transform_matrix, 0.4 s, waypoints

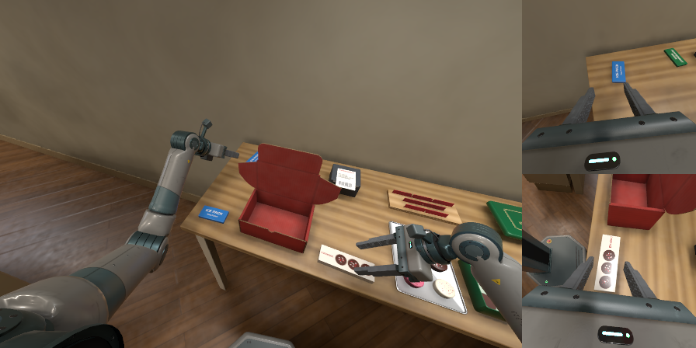R 427 -243 76, 14 56 -82, 97 -23 0, 72. L 788 268 129, 69 -28 -67, -30 -95 9, 70. Base. Camera 136 13 666, 71 12 -70, 17 -99 0
right matrix: 0.192 0.972 0.135 0.427 0.795 -0.234 0.559 -0.243 0.575 0.000 -0.818 0.076; gripper: 0.072
left matrix: 0.661 -0.299 0.688 0.788 -0.138 -0.950 -0.280 0.268 0.737 0.090 -0.669 0.129; gripper: 0.070
base: 0.000 0.000 0.000

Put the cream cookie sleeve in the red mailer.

right matrix: 0.191 0.972 0.135 0.428 0.795 -0.234 0.559 -0.243 0.575 0.000 -0.818 0.076
left matrix: 0.748 -0.405 0.526 0.887 -0.333 -0.914 -0.229 0.185 0.574 -0.004 -0.819 0.076
